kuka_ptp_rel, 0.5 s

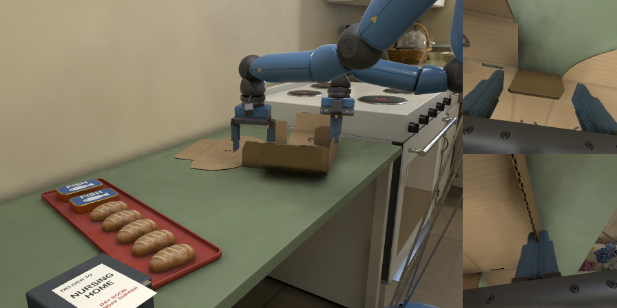R joints 0 -6 107 15 -101 -91, 390 -155 849, -2 26 -97, -100 -7 0, 3. L joints -22 35 50 2 -84 -64, 592 6 846, 1 -3 -100, 100 7 0, 94. Torso joints 744. Base. Camera 180 1041 1172, 40 -87 -30, -91 -42 -2

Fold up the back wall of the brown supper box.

R: GRIP(0.0)
L: PTP_REL {A1 -0.47, A2 -3.99, A3 7.69, A4 -0.02, A5 -3.69, A6 0.58}
